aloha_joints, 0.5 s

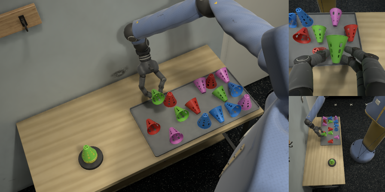R joints 79 36 -118 60 -73 38 57, 737 -376 121, -46 32 -83, 58 82 -1, 36, tips 0 -32 176, 15 31 178, -15 24 178. Torso joints 891. Base. Camera 56 487 1570, 39 -45 -80, -82 -57 -8
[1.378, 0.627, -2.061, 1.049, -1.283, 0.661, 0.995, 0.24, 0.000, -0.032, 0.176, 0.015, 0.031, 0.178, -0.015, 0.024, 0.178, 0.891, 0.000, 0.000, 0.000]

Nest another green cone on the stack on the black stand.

[1.403, 0.661, -1.985, 1.210, -1.232, 0.521, 1.110, 0.14, 0.000, -0.024, 0.174, 0.015, 0.023, 0.176, -0.015, 0.017, 0.175, 0.892, 0.000, 0.000, 0.000]
